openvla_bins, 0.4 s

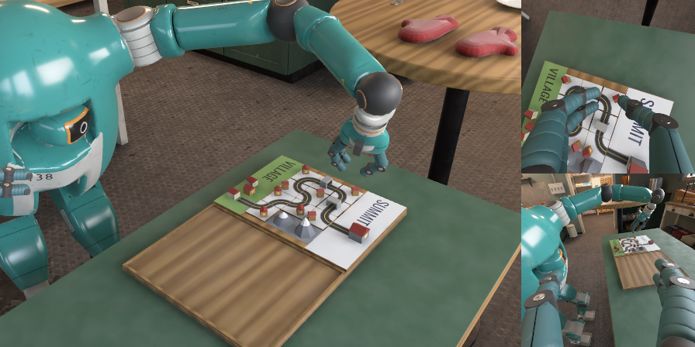R -372 -20 755, 65 -9 75, 71 44 -56, 126, tips 0 -75 146, 12 74 147, -12 74 147. L 189 -15 1083, -2 49 87, 90 39 -20, 25, tips 0 22 145, 12 -19 146, -12 -21 146. Base. Camera 679, 1 -83 -55

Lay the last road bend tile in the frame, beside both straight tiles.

128 128 128 128 128 128 255 128 128 128 128 128 128 128 128 128 82 90 96 124 200 158 118 128 135 128 128 120 128 128 121 128 128 128 128
